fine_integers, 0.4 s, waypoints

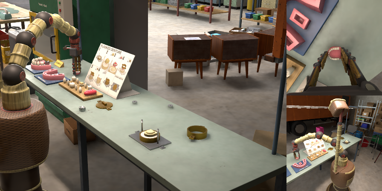R 572 515 898, 0 -1 -100, 68 73 -1, 49. Base. Camera -352 -2311 1786, 44 83 -35, 88 -47 0
57245,51546,89760,-11559,-29199,116,4930,0,0,0

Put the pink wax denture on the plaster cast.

57058,51606,97485,-11560,-29197,121,4626,-1,0,0
